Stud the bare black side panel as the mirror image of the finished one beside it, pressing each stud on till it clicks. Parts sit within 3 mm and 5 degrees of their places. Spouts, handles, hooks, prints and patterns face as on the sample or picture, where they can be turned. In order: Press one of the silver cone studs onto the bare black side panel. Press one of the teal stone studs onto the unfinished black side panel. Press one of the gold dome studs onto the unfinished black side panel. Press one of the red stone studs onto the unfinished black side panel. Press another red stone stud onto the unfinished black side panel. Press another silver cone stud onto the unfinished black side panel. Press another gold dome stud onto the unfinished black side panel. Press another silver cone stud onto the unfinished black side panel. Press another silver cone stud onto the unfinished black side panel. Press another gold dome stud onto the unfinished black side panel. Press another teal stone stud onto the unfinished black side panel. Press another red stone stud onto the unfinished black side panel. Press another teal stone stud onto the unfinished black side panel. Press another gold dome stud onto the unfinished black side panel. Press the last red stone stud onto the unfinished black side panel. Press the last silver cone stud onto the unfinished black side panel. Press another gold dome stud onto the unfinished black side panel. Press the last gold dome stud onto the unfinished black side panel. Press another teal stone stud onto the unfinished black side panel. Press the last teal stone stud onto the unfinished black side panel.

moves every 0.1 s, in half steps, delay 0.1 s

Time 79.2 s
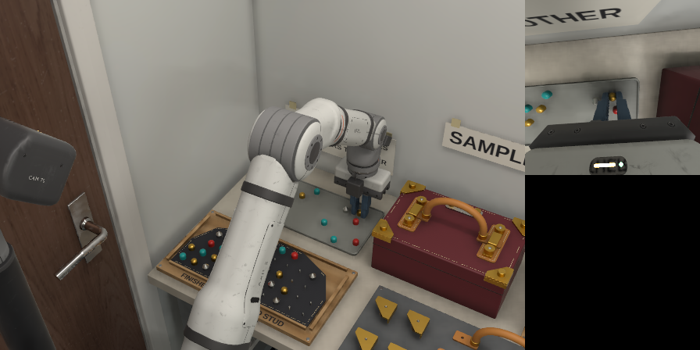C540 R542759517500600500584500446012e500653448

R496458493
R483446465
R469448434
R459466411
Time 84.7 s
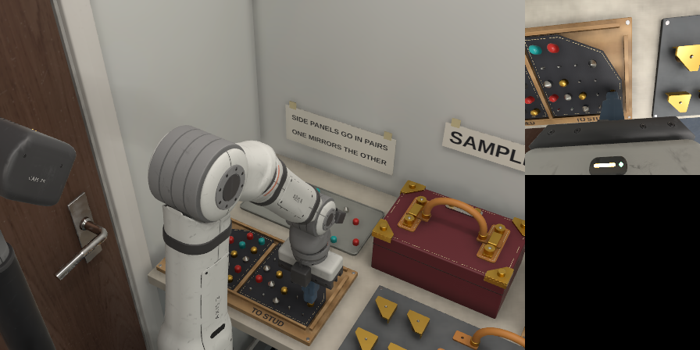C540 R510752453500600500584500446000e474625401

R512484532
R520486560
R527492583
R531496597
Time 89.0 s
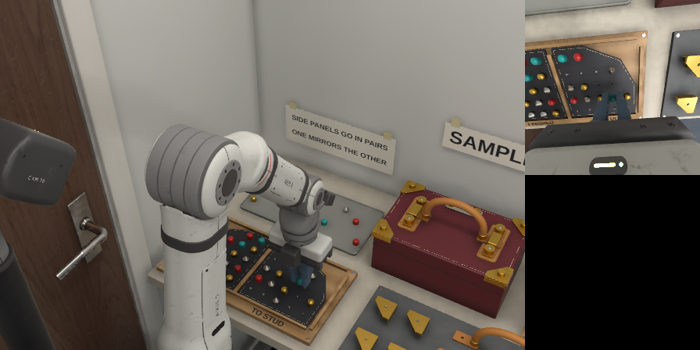C540 R506748460500600501584500446013e472625401

R498502494
hold
hold
R500512500
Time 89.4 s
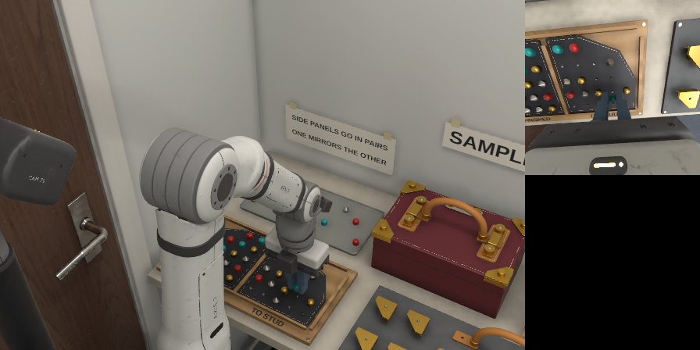C540 R504749458500600500584500446013e471625400

R500526500
R500532500
R500528500
R499528498
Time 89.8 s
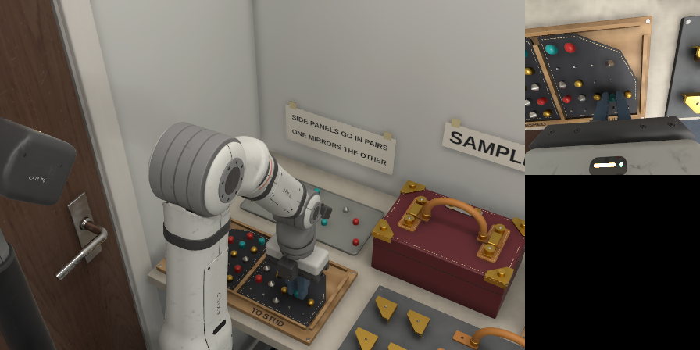C540 R504754458500600500584500446013e473626403

R500526500
R500512500
R500504500
R500502500
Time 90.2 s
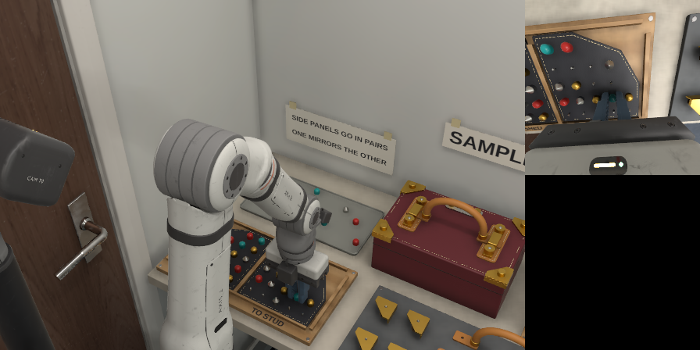C540 R504756458500600500584500446013e475626405

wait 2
R500500500500500500510
R500500500500500500507
R500498500
R500494500
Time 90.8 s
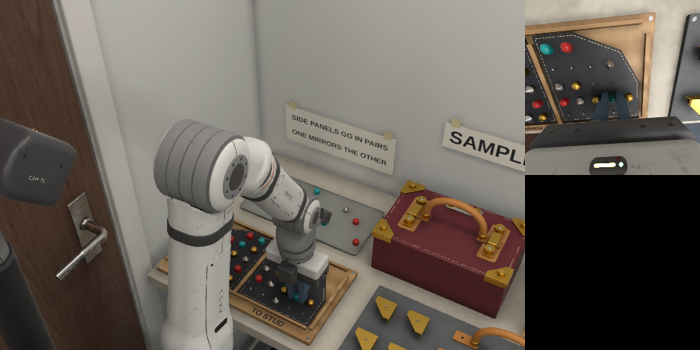C540 R504756458500600500584500446017e474626405

R502478506
R509464516
R529468546
R550480579
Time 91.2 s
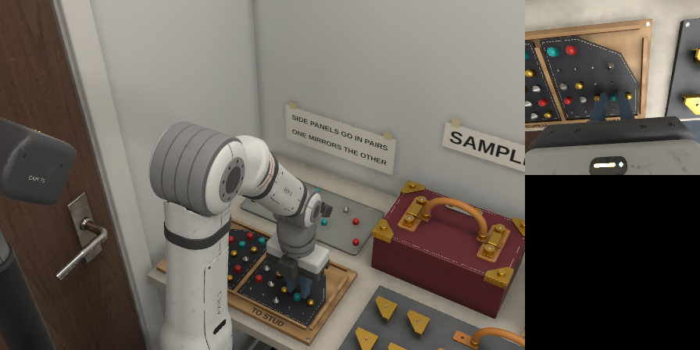C540 R505752459500600500584500446020e473626403

R561492595
R563498597
R561500595
R561500598
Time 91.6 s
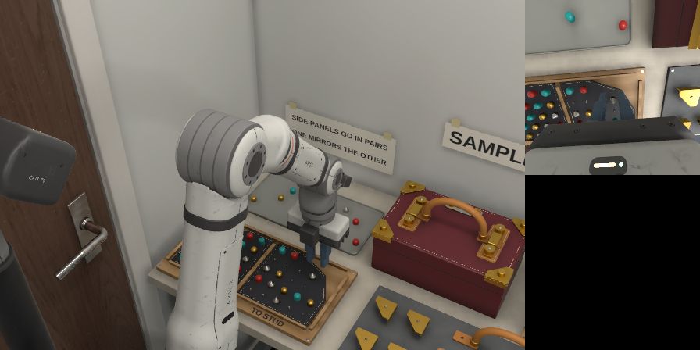C540 R517749477500600500584500446020e481629416

R561500598
R560502596
R557508591
R551514580
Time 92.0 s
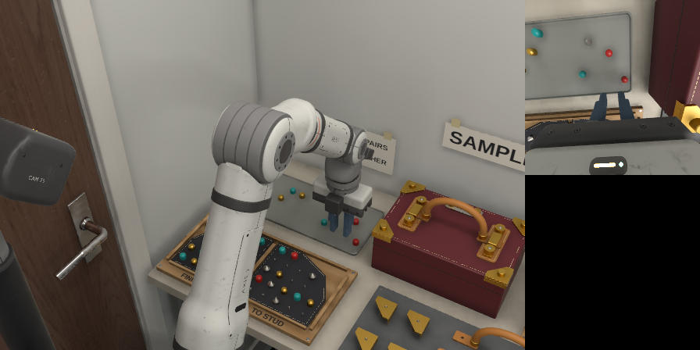C540 R530749497500600500584500446020e491638432

R537522558
R520524533
R508516512
R503504503
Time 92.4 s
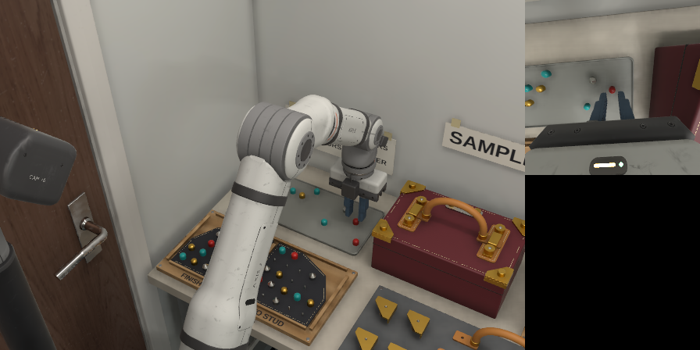C540 R538754510500600500584500446020e497646442

hold
hold
R500512500
R500524500
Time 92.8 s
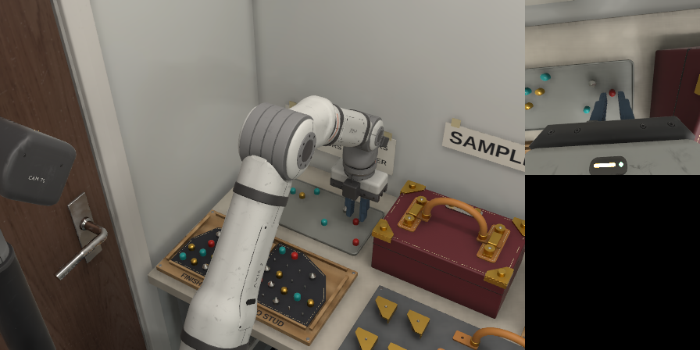C540 R539754511500600500584500446020e497647442

R500526500
R499516498
R499508498
hold
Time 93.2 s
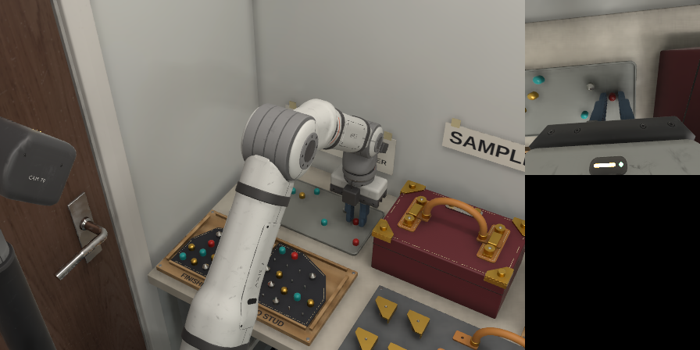C540 R539759511500600500584500446020e498648444

hold
hold
R500498500500500500480
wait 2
R500500500
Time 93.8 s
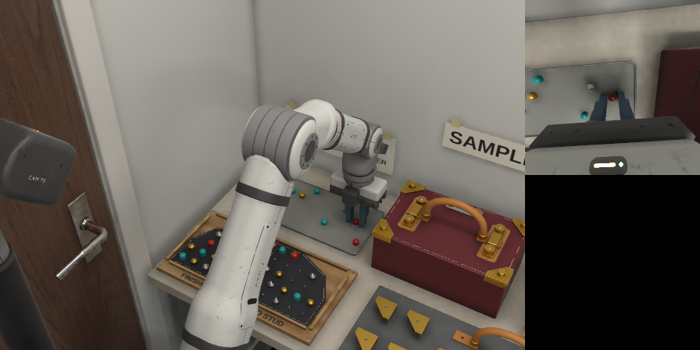C540 R539759511500600500584500446017e498648444

hold
hold
R499488498
R499468498
R484450482
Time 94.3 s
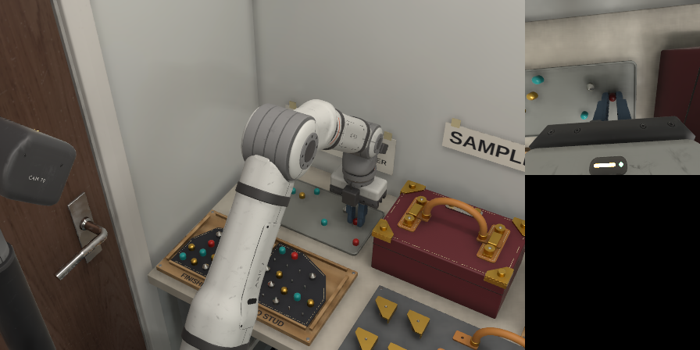C540 R539758511500600500584500446013e498648444

R461446455
R440458431
R429478418
R427494415
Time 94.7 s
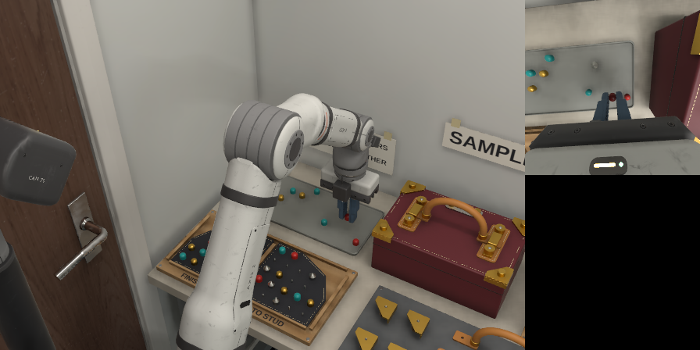C540 R531748502501600501584500446013e491639434

R425500414
R427500415
R430502420
R442504434
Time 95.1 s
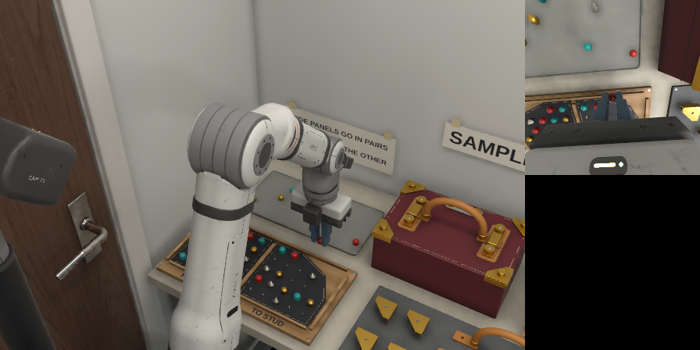C540 R516748485501600501584500446013e481631420

R458506455
R478506474
hold
hold
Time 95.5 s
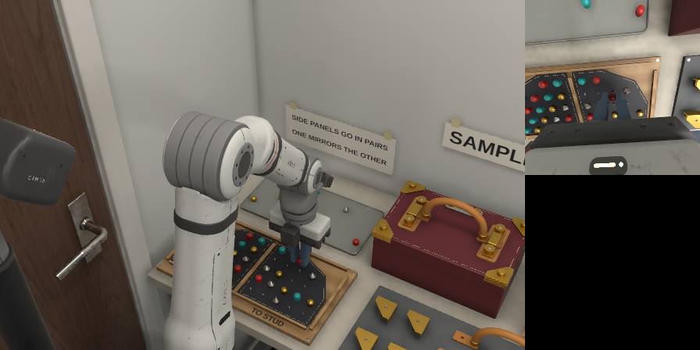C540 R506749474501600500584500446013e476628412

R500500500
hold
R500508500
R500520500
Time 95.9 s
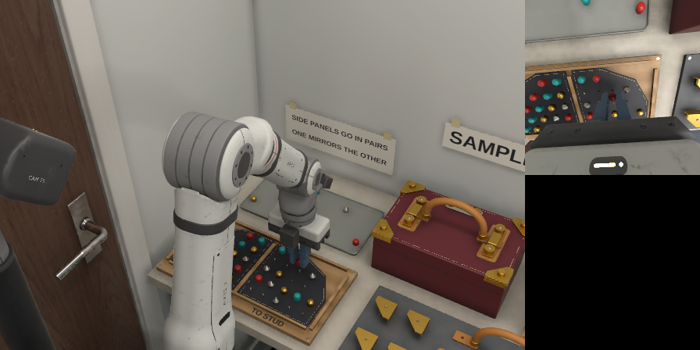C540 R506749474500600500584500446013e476627411

R500528500
R500528500
R500528500
R500530500
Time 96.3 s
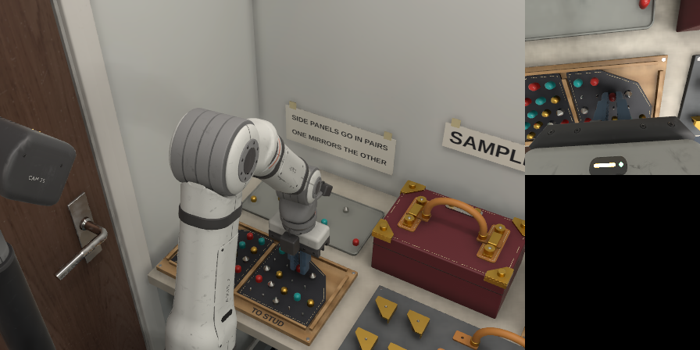C540 R506755474500600500584500446013e478629415

R500520500
R500510500
R500506500
R500504500
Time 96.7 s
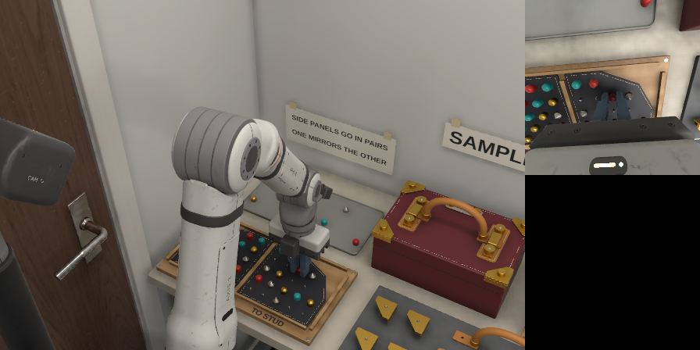C540 R506756474500600500584500446013e478629416

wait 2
R500500500498500501510
R500498500498500501505
R500494500
R499490498
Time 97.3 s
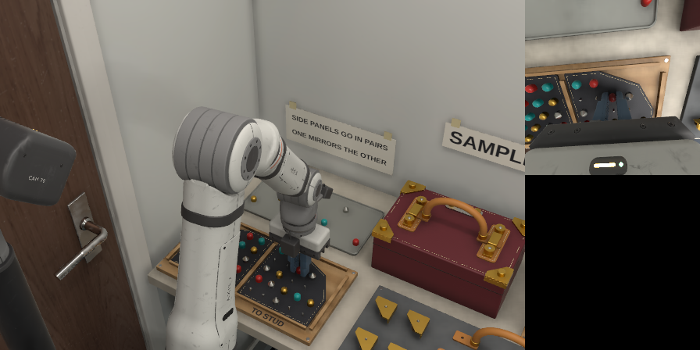C540 R506756474500600500584500446018e478629417

R499486498
R500482500
R500486500
hold
